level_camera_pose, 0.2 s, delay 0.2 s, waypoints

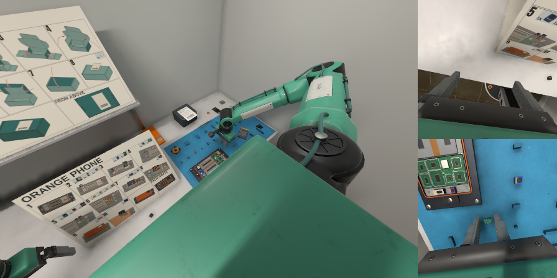R 87 674 472, 0 100 0, -69 0 73, 28. L -456 534 -63, 0 100 0, 73 0 68, 110. Base. Head -42 53. Camera 689, 0 80 60, 100 0 0
R522669368500600500431500573028 L386634234500600500573500568110 B500500500 E500500

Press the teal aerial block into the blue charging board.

R522669368500600500431500573000 E501500
